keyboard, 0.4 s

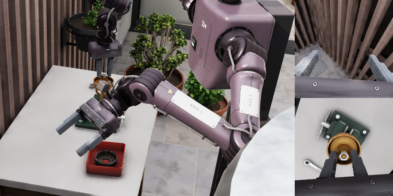R -81 824 1528, 0 100 0, -90 0 -43, 27. L -129 747 1007, -71 47 -53, -60 0 80, 98. Base. Camera 1839, 5 51 86, 100 -9 0

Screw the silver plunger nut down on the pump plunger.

R> q20 x24
